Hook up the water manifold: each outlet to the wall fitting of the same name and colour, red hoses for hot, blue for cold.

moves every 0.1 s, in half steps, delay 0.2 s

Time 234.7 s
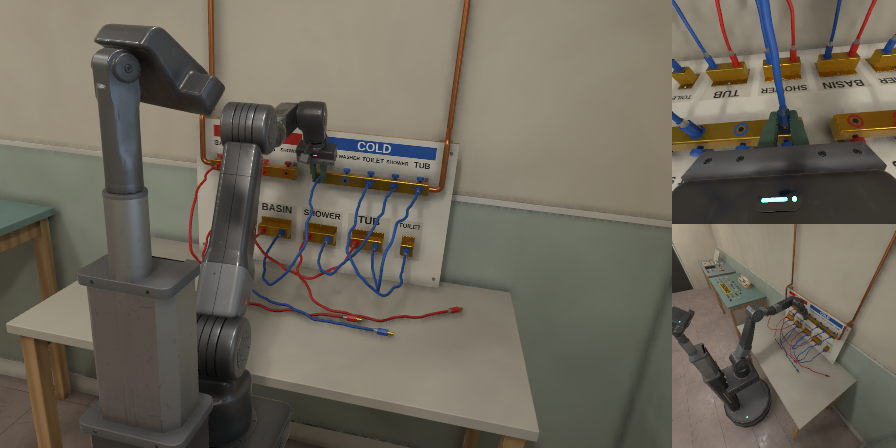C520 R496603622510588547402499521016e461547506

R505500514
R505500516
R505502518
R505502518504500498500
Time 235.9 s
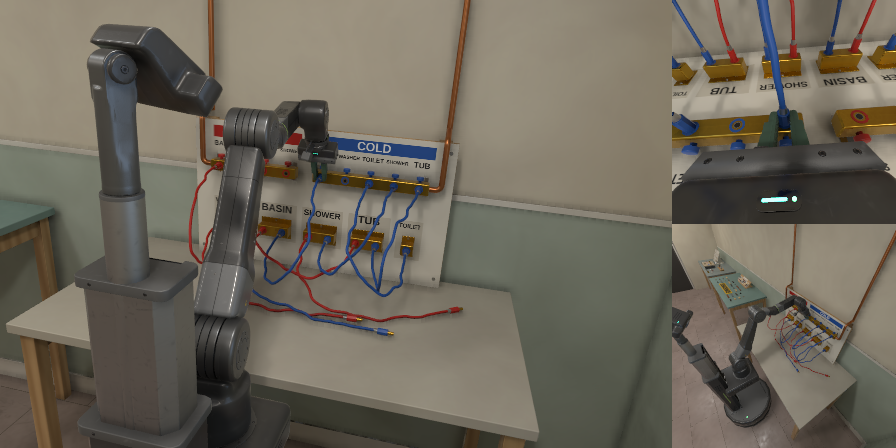C520 R496603625509589545402500521016e462551512

hold
R500502504
hold
hold
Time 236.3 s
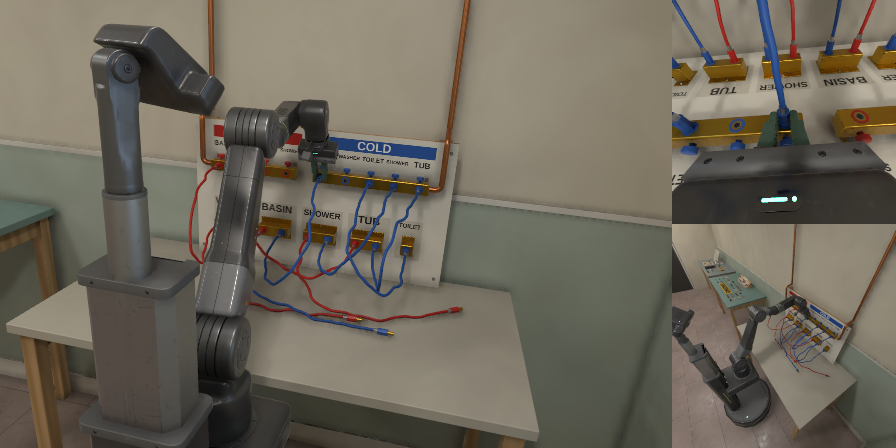C520 R496603625509589545402500521017e462550511

hold
R500502502500500500500
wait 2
R500500496500500500520
R497498490
R497496490
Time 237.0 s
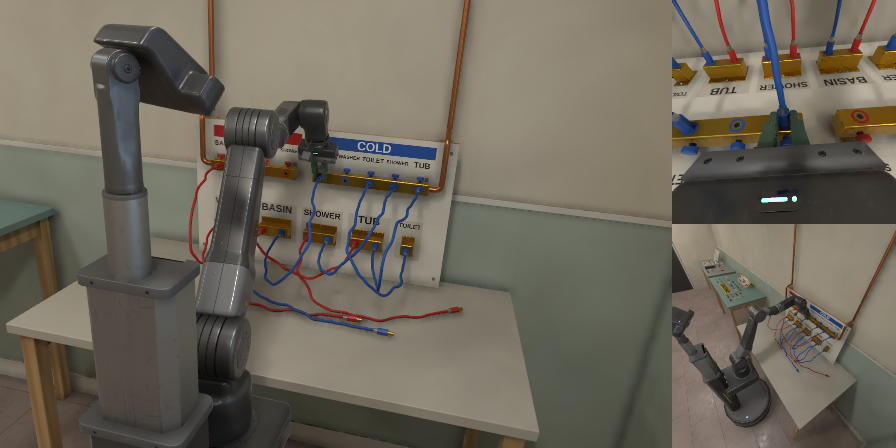C520 R496603625509589545402500521017e462550511

R497492488
R497484484500502500500
R497472480500506500500
R494458466498514500500
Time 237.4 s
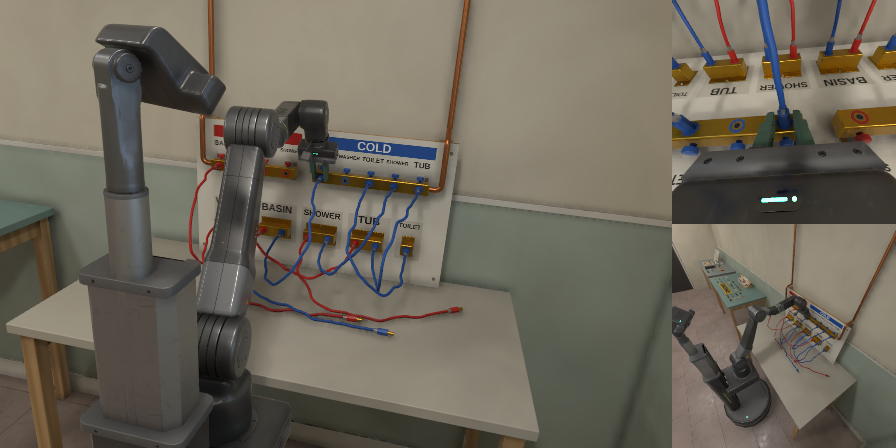C520 R496603625509589545402500521036e462549510

R493446446500520500500
R496458412500526500500
R505480383498530500500
R508500369498530500500
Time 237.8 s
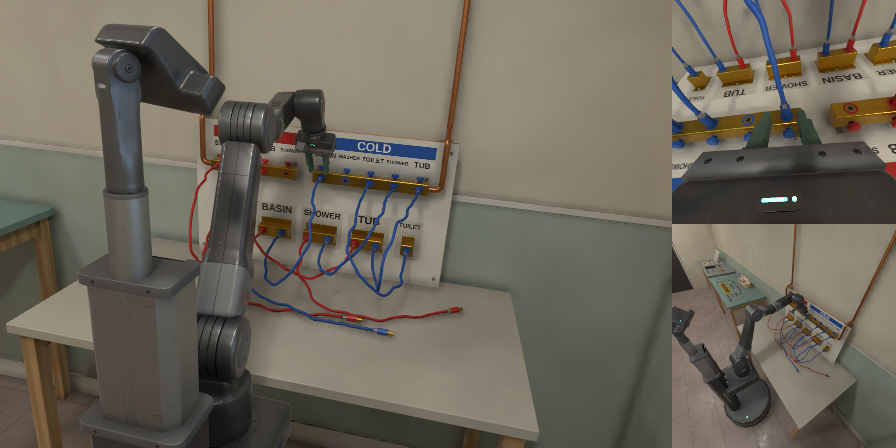C520 R495594617513589544405500530037e460545503

R510512367498530502500
R512520367496532502500
R516526369496532502500
R518534373496534500500
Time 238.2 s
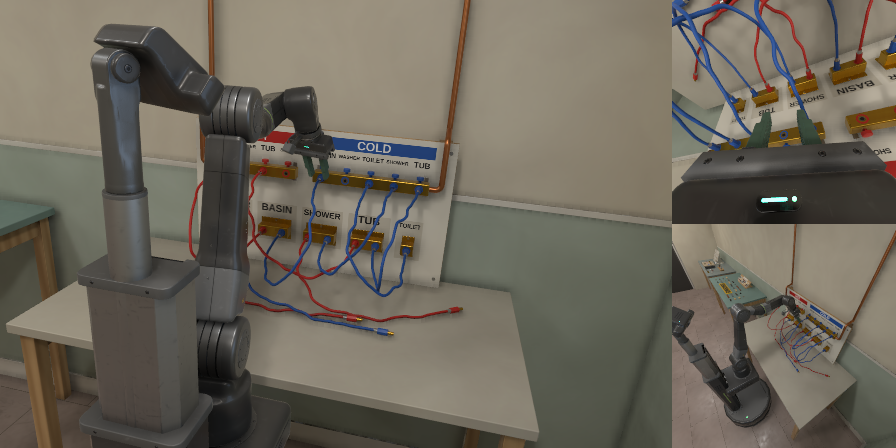C520 R496593591522589540414499550037e457536479

R520542374496538500500
R524554378496540502500
R529562384496542504500
R531572392496546504500
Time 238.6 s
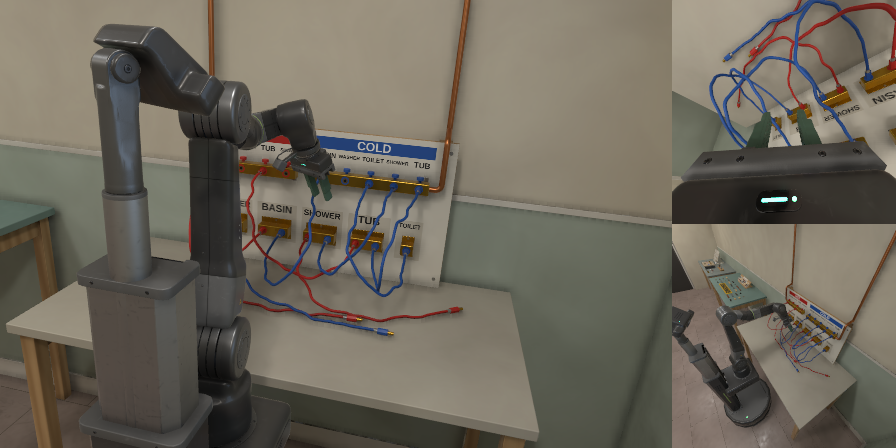C520 R500601563531590531430500571037e455533458

R534580400498546502500
R538586407498546502500
R541592415496548504500
R543598423498550504500
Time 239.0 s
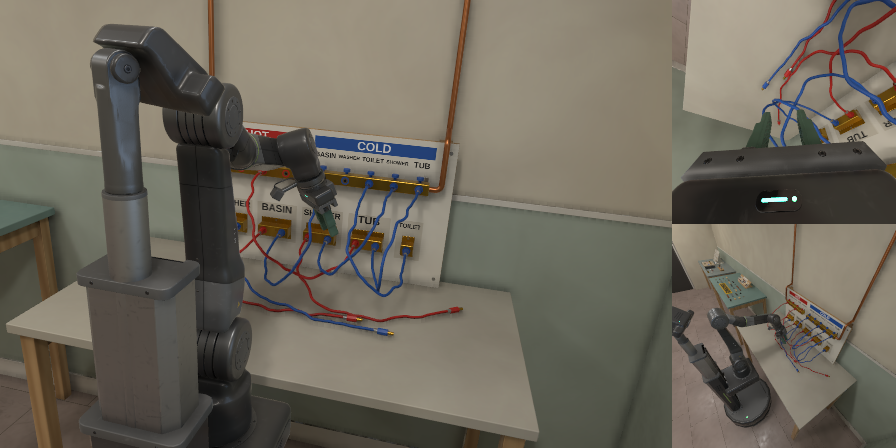C520 R507616539537591518457499590037e453533448

R546602429498550504500
R548604439498550504500
R551606455500550504500
R558598490500546502500
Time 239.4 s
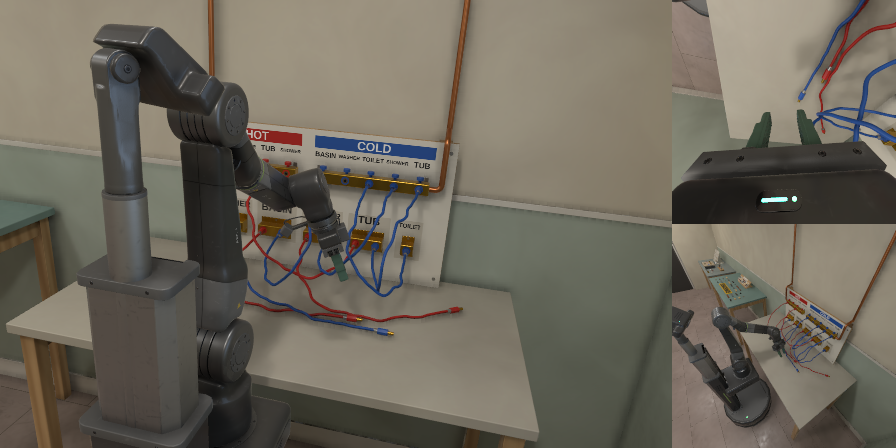C520 R517637521537593503493500600037e455533454

R558584528500540502500
R544552559500526500500
R529520574
R517502575
